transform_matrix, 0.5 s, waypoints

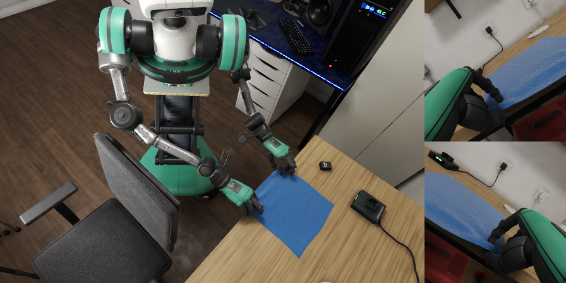R 541 284 857, 26 44 -86, 54 67 50, 28, tips 15 32 125, 21 59 126, 4 91 125, -13 58 122, -28 52 109. L 398 422 856, 47 29 -83, -63 -54 -55, 29, tips 15 -30 125, 22 -59 126, 4 -90 125, -13 -59 122, -28 -90 109. Camera 891 49 1758, -57 9 -82, 4 100 9
right matrix: -0.800 0.540 0.261 0.541 0.597 0.674 0.435 0.284 0.060 0.504 -0.862 0.857; gripper: 0.028; thumb: 0.015 0.032 0.125; index: 0.021 0.059 0.126; middle: 0.004 0.091 0.125; ring: -0.013 0.058 0.122; little: -0.028 0.052 0.109
left matrix: 0.614 -0.633 0.471 0.398 -0.786 -0.543 0.294 0.422 0.069 -0.551 -0.831 0.856; gripper: 0.029; thumb: 0.015 -0.030 0.125; index: 0.022 -0.059 0.126; middle: 0.004 -0.090 0.125; ring: -0.013 -0.059 0.122; little: -0.028 -0.090 0.109

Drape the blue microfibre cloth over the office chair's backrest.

right matrix: -0.800 0.542 0.259 0.539 0.597 0.674 0.434 0.282 0.061 0.502 -0.863 0.859; gripper: 0.004; thumb: 0.015 0.040 0.125; index: 0.021 0.047 0.125; middle: 0.004 0.092 0.125; ring: -0.013 0.047 0.122; little: -0.027 0.049 0.109
left matrix: 0.614 -0.634 0.470 0.398 -0.786 -0.543 0.294 0.421 0.069 -0.550 -0.832 0.857; gripper: 0.017; thumb: 0.015 -0.037 0.125; index: 0.021 -0.046 0.125; ring: -0.013 -0.048 0.122
